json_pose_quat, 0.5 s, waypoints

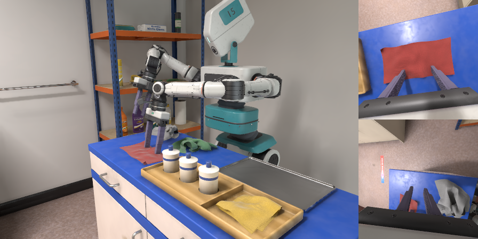R 490 -209 126, 34 -2 -94, -94 6 -35, 35. L 557 13 16, 21 -1 -98, -6 -100 0, 86. Base. Camera 1114 934 404, -59 -77 -24, -79 61 -1
{"right": {"position": [0.490, -0.209, 0.126], "rotation": [0.120, -0.674, 0.718, -0.128], "gripper": 0.035}, "left": {"position": [0.557, 0.013, 0.016], "rotation": [0.003, 0.994, -0.032, 0.106], "gripper": 0.086}, "base": [0.000, 0.000, 0.000]}

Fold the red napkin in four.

{"right": {"position": [0.491, -0.209, 0.126]}, "left": {"position": [0.556, 0.013, 0.012], "gripper": 0.081}}
